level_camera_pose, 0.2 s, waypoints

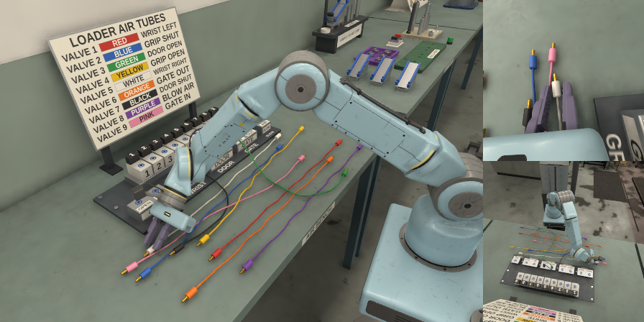R -227 602 566, -46 61 -65, -82 0 57, 19. Base. Camera 1472, -2 57 82, 100 3 0
R443651391454561435418500557019 B500500500

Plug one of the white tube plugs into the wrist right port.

R442651392454561435418500557019
